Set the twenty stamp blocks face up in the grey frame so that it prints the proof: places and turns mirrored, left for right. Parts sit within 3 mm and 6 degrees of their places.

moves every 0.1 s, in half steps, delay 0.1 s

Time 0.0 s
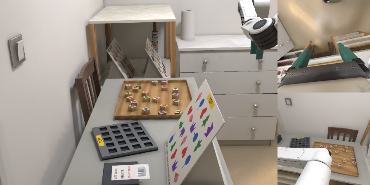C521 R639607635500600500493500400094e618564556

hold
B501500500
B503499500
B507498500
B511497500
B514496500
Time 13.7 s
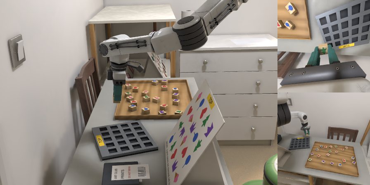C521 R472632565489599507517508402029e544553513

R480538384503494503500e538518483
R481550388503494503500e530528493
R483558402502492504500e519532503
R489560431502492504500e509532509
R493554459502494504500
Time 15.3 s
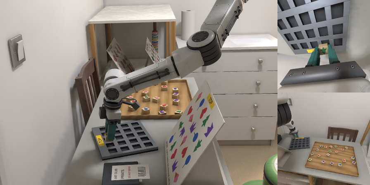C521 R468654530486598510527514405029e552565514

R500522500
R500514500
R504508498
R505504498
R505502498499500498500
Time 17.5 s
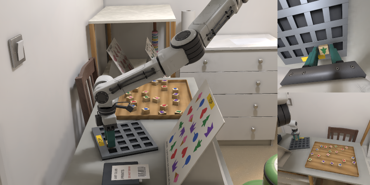C521 R468661530503600501528500404040e540566523

R500466500500508500500
R505444507500518500500e511466471
R515428520500532500500e518456461
R529422535501540502500e524448455
R543422553503544501500e529452457
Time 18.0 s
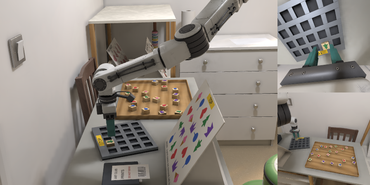C521 R471646534502600500507500400040e544556514

R557432569502544499500
R563444579500544500500
R567456582500544500500
R568466586502544499500e508478488
R570476589502544499500e499482494
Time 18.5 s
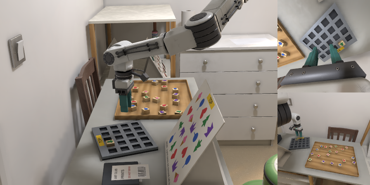C521 R488632554501600500467500405040e550548507

R571486591502544499500e494490501
R571496591500544500500e486500508
R572506589500544500500e479508516
R572518589502544499500e472512521
R569526588502544499500e467522530
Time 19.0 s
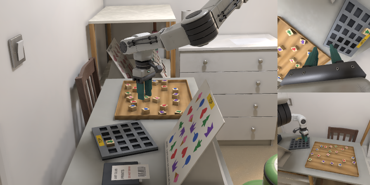C521 R507632578501600500432501426040e546548510

R566538585500544500500e462532538
R563552577501542502500e463540545
R552560564501540502500
R538562547500536500500
R521556528500528500500
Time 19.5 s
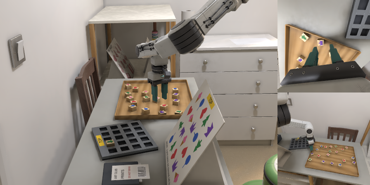C521 R522646597500600500410500457040e537558521

R511542515500518500500
R504524505
hold
hold
hold
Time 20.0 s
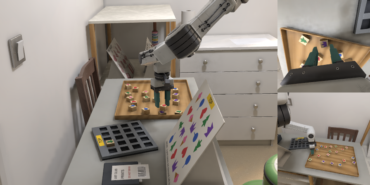C521 R523652598500600500407500464040e536561523

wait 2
R495516504500502500500
R492532506500504500500
R493538505
R499534503
R501524502
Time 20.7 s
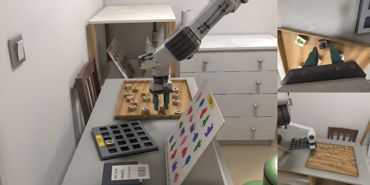C521 R522658599500600500406500466040e536565526

R502514499
R502506499
R500502500
hold
hold
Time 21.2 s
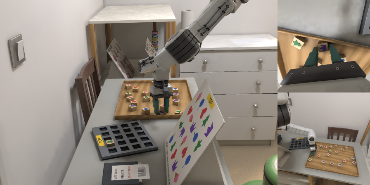C521 R522661599500600500406500466040e536566527

R500500500500500500460
hold
hold
hold
hold
hold
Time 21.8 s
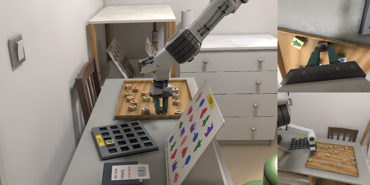C521 R522662599500600500406500466029e536566527

R500494500
R500478500
R499456498500498500500
R496434491500488500500
R487418480498476501500e504456470
R472414456496466502500e513446459
